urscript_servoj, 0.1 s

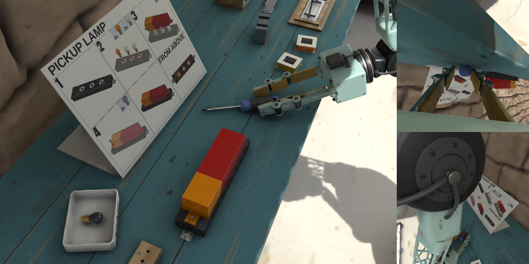R joints -8 73 127 157 89 -8, 807 241 27, 79 51 -34, -54 84 0, 54. Torso joints 243. Camera 623 1045 801, 28 -60 -75, -90 -43 0
servoj([-0.1364, 1.2745, 2.2213, 2.7363, 1.5527, -0.1424])
rq_move(177)
set_torso([0.243])

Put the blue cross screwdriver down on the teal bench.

servoj([-0.1355, 1.2227, 2.2562, 2.7353, 1.5364, -0.1360])
